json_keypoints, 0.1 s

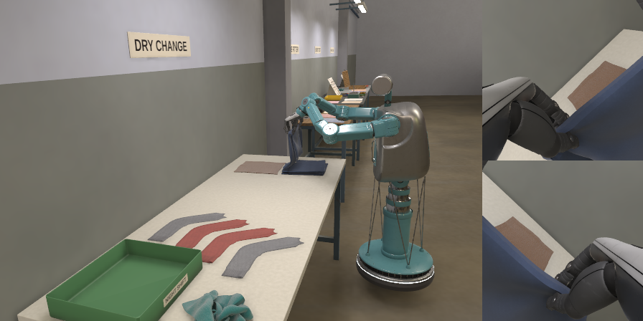R 664 -95 1071, 7 0 -100, 100 1 7, 3, tips 14 32 125, 22 49 125, 1 50 126. L 662 88 1070, 8 1 -100, -100 0 -8, 4, tips 14 -32 125, 21 -50 126, 3 -52 126. Base. Camera 93 2385 1539, 36 -90 -26, -93 -36 -5
{"right": {"points": [655.5, -94.9, 1190.4, 652.9, -94.9, 1069.9, 676.0, -94.7, 1071.6], "thumb": [13.8, 31.7, 125.1], "index": [21.7, 49.3, 125.4], "middle": [1.4, 50.2, 125.8]}, "left": {"points": [652.6, 87.3, 1189.6, 650.4, 88.1, 1069.0, 673.9, 88.2, 1070.9], "thumb": [14.4, -32.5, 125.2], "index": [21.0, -50.4, 125.7], "middle": [3.3, -51.7, 125.5]}, "base": [0.0, 0.0, 0.000]}

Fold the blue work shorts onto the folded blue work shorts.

{"right": {"points": [682.3, -94.9, 1204.3, 677.6, -94.8, 1084.0, 697.6, -94.6, 1084.8], "thumb": [18.1, 65.2, 111.3], "index": [18.2, 28.1, 114.6], "middle": [4.6, 39.6, 120.1]}, "left": {"points": [680.1, 88.3, 1203.8, 675.4, 88.8, 1083.5, 695.4, 88.9, 1084.3], "thumb": [18.5, -66.0, 111.1], "index": [18.8, -28.8, 115.3], "middle": [5.2, -41.6, 120.5]}, "base": [0.0, 0.1, 0.000]}
